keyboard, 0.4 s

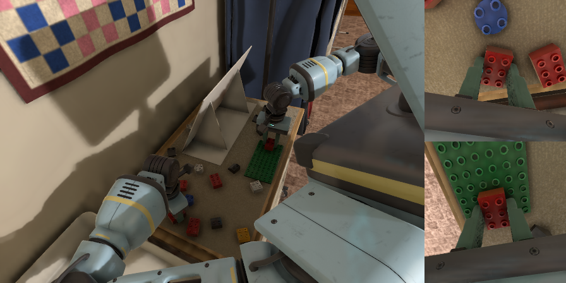R 180 628 636, 0 100 0, -91 0 42, 30. L -153 637 359, 0 100 0, 62 0 -78, 30. Base. Camera 668, -5 69 72, 100 7 0

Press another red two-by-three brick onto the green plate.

R> d1 f15 s1 x30 L> x30
